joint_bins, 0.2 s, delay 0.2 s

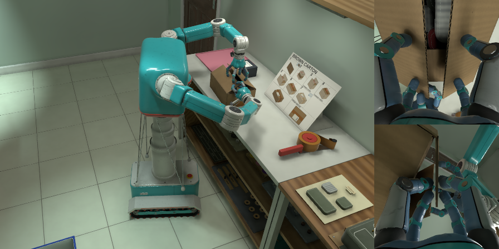R joints 72 51 -82 94 7 47 81, 427 -16 137, -24 97 -1, 25 7 97, 17, tips 0 -16 122, 15 0 122, 0 15 123, -15 0 123. L joints 97 38 -71 96 99 -93 -41, 442 64 150, 1 -1 -100, 50 87 0, 90, tips 0 51 123, 52 0 123, 0 -52 123, -51 0 123. Torso joints 353. Base. Camera 20 -1609 1112, 6 79 -61, 100 -6 2

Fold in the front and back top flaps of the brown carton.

128 129 128 128 128 130 128 64 128 128 129 127 128 129 128 127 129 128 128 128 128 128 128 128 128 128 128 151 128 128 128 128 128 128 128 128 128 128 128 128 128 128 128 128
